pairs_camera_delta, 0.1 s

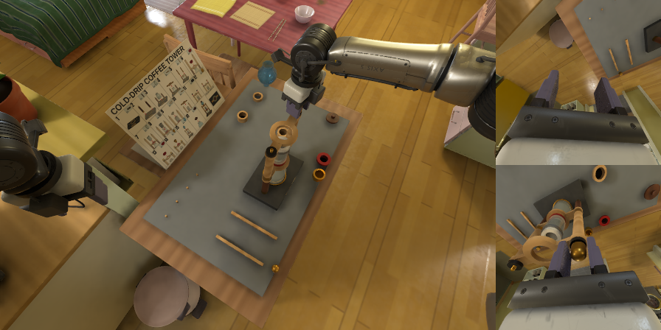R 132 -153 641, 0 45 89, 68 -66 33, 30. L -301 61 440, 0 45 89, 96 -25 13, 61. Base. Head -15 63. Camera 837, 0 -45 -89

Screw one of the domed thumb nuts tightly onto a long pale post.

R: position x=+0 y=+0 z=+0 rotation rx=+0.0 ry=-1.1 rz=-2.2 | base forward=+0 left=+0 turn_left=+0.0 | head pan=+0.2 tilt=+0.0
